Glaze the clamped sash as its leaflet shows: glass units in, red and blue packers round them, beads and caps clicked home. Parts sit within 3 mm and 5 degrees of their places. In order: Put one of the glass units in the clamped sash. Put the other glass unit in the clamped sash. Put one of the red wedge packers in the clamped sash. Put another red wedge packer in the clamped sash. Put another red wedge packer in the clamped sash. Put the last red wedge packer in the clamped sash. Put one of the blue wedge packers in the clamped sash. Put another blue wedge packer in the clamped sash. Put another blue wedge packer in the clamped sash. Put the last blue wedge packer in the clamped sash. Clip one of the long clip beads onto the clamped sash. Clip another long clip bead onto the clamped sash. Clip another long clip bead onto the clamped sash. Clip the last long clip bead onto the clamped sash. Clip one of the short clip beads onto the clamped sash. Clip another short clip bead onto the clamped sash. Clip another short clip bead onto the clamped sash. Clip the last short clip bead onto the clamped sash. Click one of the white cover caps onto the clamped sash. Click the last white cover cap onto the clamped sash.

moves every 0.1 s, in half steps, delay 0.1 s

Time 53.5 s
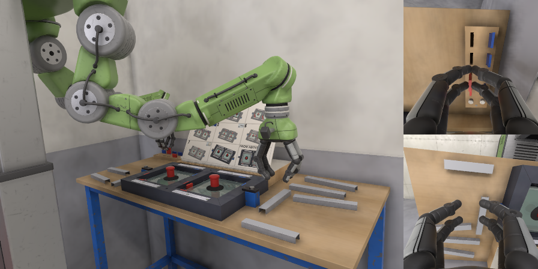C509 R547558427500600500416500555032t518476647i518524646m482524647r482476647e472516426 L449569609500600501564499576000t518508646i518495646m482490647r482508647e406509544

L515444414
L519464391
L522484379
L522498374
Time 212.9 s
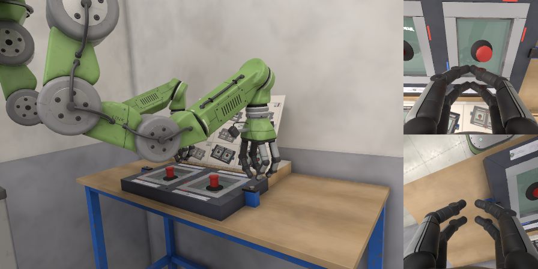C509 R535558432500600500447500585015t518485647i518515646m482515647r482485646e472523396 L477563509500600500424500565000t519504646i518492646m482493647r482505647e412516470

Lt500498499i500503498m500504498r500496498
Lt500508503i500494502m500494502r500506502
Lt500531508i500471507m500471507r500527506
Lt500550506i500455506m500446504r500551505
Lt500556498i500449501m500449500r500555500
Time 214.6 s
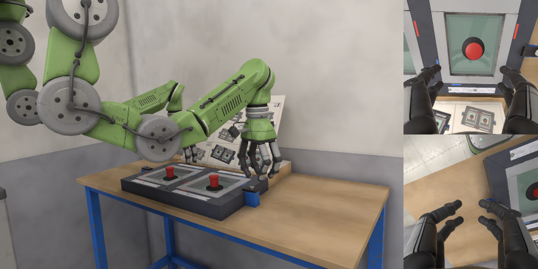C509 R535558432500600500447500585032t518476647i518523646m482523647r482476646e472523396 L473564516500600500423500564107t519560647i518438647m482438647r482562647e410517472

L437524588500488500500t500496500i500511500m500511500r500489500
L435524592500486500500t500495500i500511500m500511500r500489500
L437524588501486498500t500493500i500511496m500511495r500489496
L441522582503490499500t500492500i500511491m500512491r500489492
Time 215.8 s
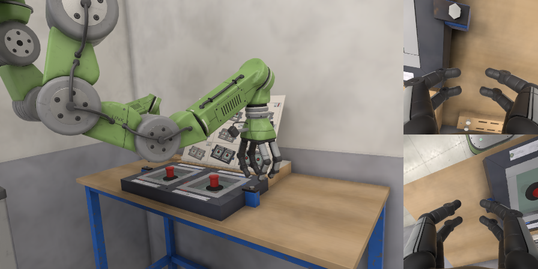C509 R535558432500600500447500585034t518475647i518525646m482525647r482475646e472523396 L446575553501600500414500551038t519530632i518476631m482477630r482524630e402518489

Lt500495499
Lt500496500
L501498498t500495499i500504498m500504498r500496498
Lt500499500i500501500m500501500r500500501
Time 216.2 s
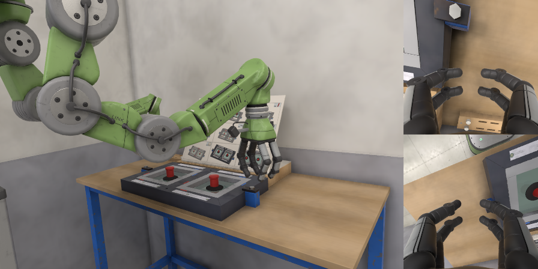C509 R535558432500600500447500585034t518475647i518525646m482525647r482475646e472523396 L446575553501600500414500551029t519523630i518479631m482479630r482521630e402518489

Lt500499500i500503499m500503499r500497499
Lt500500501i500498501m500498501r500502501
hold
Li500498501m500498501 B503501500
B511504500
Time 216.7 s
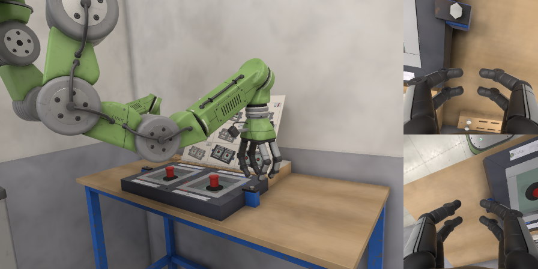C509 R535558432500600500447500585034t518475647i518525646m482525647r482475646e472523396 L447575553501600500414500551026t519521631i518479630m482479630r482521630e402518489

B523508500
L500504504 B534511500
B542514500
B545515500
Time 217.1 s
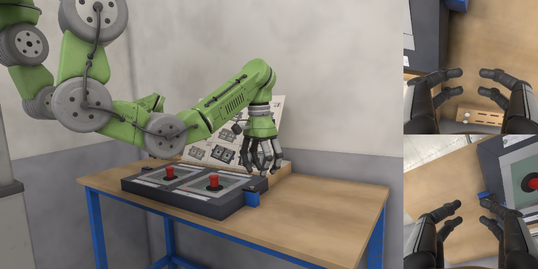C509 R539557442500600501447500585034t518475647i518525646m482525647r482475646e476523405 L451574563501600501414500551026t519521631i518479631m482479631r482521631e406518498

B544514500
B538512500
B530510500
B518506500
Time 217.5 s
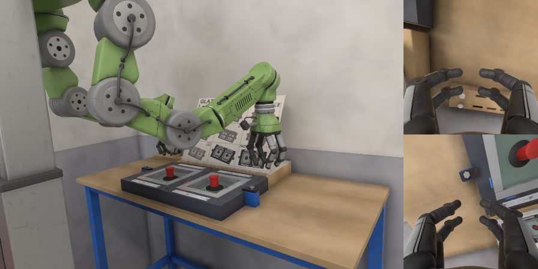C509 R547558461500600500447500585034t518475647i518525646m482525647r482475646e483523423 L458576582500600500414500551026t519521631i518479631m482479631r482521631e413518516

hold
hold
hold
hold
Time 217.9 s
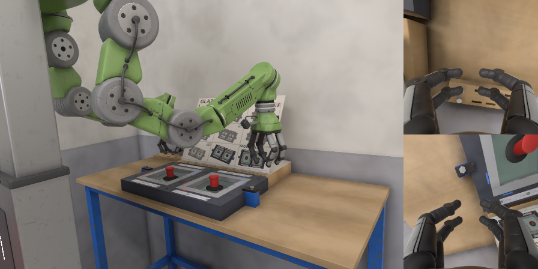C509 R547557463500600500447500585034t518475647i518525646m482525647r482475646e484523427 L459575584501600501414500551026t519521631i518479631m482479631r482521631e414518520

hold
hold
hold
hold
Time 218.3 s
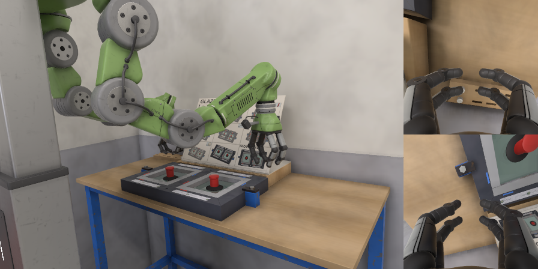C509 R548558463500600500447500585034t518475647i518525646m482525647r482475646e485523427 L459575584500600500414500551026t519521631i518479631m482479631r482521631e415518520

hold
hold
L520500509
L540504519
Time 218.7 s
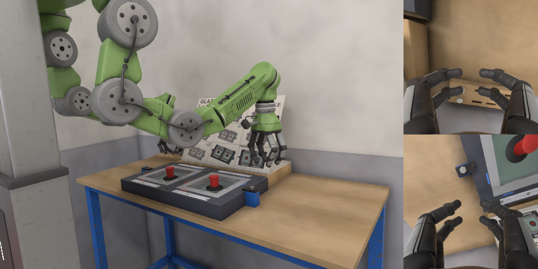C509 R547558463500600500447500585034t518475647i518525646m482525647r482475646e485523427 L459575584501600501414500550026t519521631i518479631m482479631r482521631e415518520

L542514520
L532520516
L517512507
L504502500
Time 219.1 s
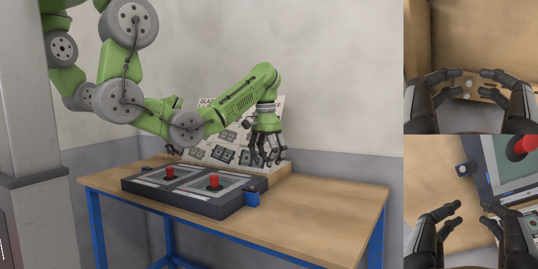C509 R548558463500600500447500585034t518475647i518525646m482525647r482475646e485523427 L467579588500600500414500551026t519521631i518479631m482479631r482521631e421514526

hold
hold
L498514499500498500500
L500526500t500497500i500503500m500503500r500497500
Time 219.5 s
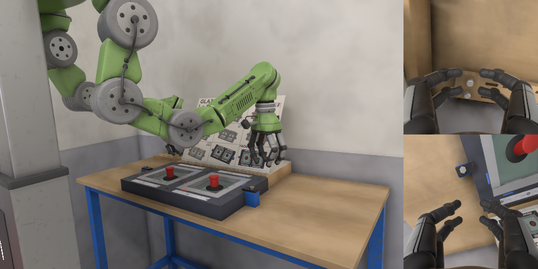C509 R547558463500600500447500585034t518475647i518525646m482525647r482475646e485523427 L468579588501600500414500550026t519521631i518479631m482479631r482521631e421514526

L501526498t500494500i500505500m500505500r500495500
L501518498i500505500m500505500r500495500
L498510499i500505500m500505500r500495500
L497502498t500498500i500505500m500505500r500495500
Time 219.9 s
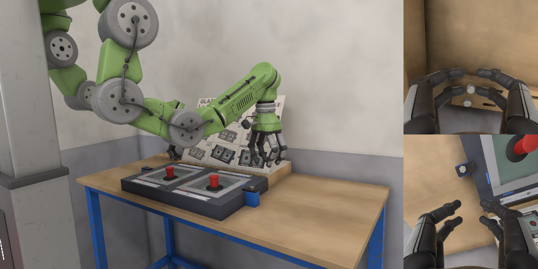C509 R548558463500600500447500585034t518475647i518525646m482525647r482475646e485523427 L468584588500600500413500550016t519515631i518483631m482484630r482517630e422515526

Lt500498500i500505500m500505500r500495500
Lt500497500i500505500m500499500r500501500
Lt500496500i500503500m500499500r500501500
Lt500500499i500501499m500503499r500497499
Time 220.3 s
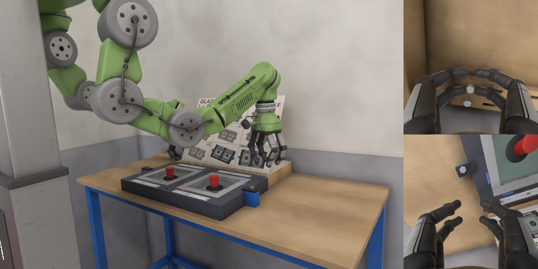C509 R547558463500600500447500585034t518475647i518525646m482525647r482475646e485523427 L468584588500600501413500550008t519513631i518489631m482485631r482515631e422515526

Lt500499498i500504497m500506498r500494498
Lt500498497i500506496m500509496r500491496
Li500506497m500509496r500491496
Li500504498
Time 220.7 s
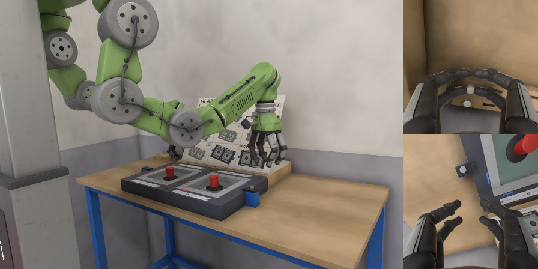C509 R548558463500600500447500585034t518475647i518525646m482525647r482475646e485523427 L468584588500600500413500550001t519511628i518494628m482487630r482514630e422515526

hold
L498496499
L498490499
L498484499
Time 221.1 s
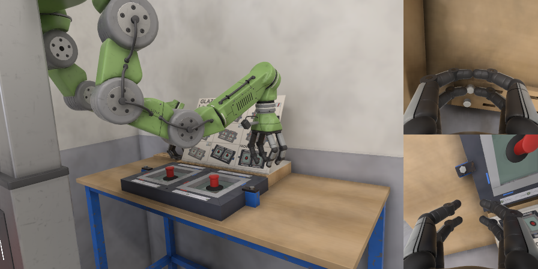C509 R548558463500600500447500585034t518475647i518525646m482525647r482475646e485523427 L468584588500600500413500550000t519510628i518495627m482487630r482513630e422515526

L497478498
L493460492
L489446482
L471454455499502502500
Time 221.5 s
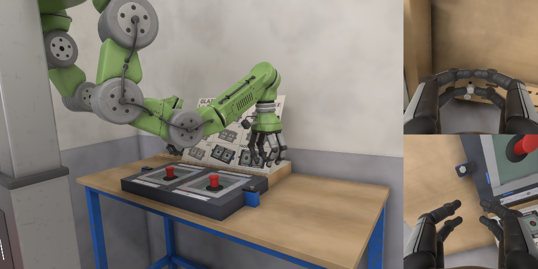C509 R548558463500600500447500585034t518475647i518525646m482525647r482475646e485523427 L467577587501600501413500550000t519510628i518495627m482487630r482513630e421514525

L451470425499506502500
L442486404499512502500
L444494393499518502500
L460500386499522502500
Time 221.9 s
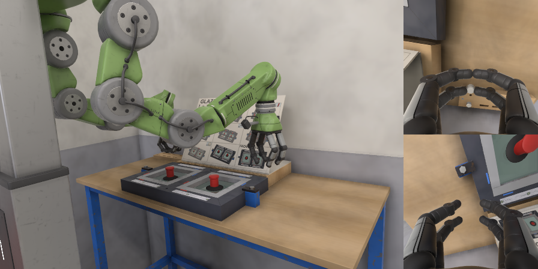C509 R547558463500600500447500585034t518475647i518525646m482525647r482475646e485523427 L458572571501600501417500555000t519510628i518495627m482487630r482513630e412521512

L479502381497526501500
L507502384496530502500
L535502388498534503500
L559502398499536502500
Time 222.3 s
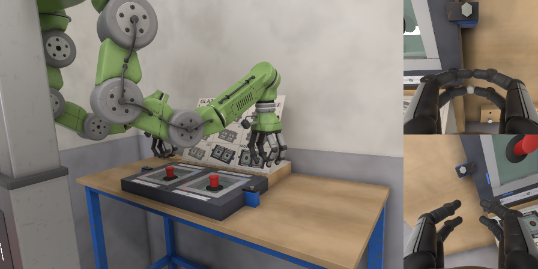C509 R547558463500600500447500585034t518475647i518525646m482525647r482475646e485523427 L456572547500600501429499571000t519510628i518495627m482487630r482513630e402526495

L573500406497536501500e522492483
L583498412497534501500e537490492
L589500418498532499500e547492495
L592500421498528499500e556490495
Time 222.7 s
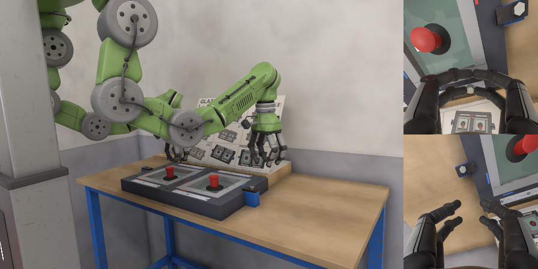C509 R548558463500600500447500585034t518475647i518525646m482525647r482475646e485523427 L473572527499600501450499586000t519510628i518495627m482487630r482513630e406525490

L592498424498522499500
L588498436498516499500
L577500450499512497500
L559506465499508497500
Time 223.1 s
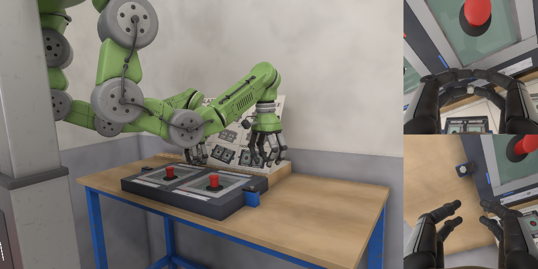C509 R548558463500600500447500585034t518475647i518525646m482525647r482475646e485523427 L492572513498600501463499593000t519510628i518495627m482487630r482513630e419522489

L539512476
L518508489499502497500
hold
hold
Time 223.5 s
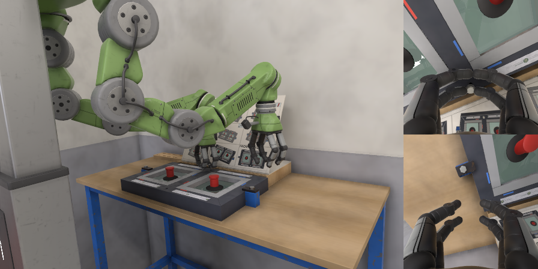C509 R548558463500600500447500585034t518475647i518525646m482525647r482475646e485523427 L500574509499600501466499594000t519510628i518495627m482487630r482513630e426521488

hold
hold
L498500499
L498502499498500499500
L500506500
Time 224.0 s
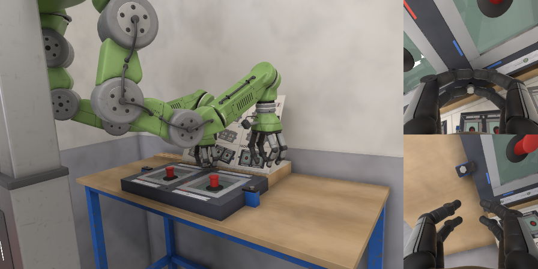C509 R548558463500600500447500585034t518475647i518525646m482525647r482475646e485523427 L500574509500600501466499594000t519510628i518495627m482487630r482513630e426522488

L499508502
L497506501
L497504501
L498504499
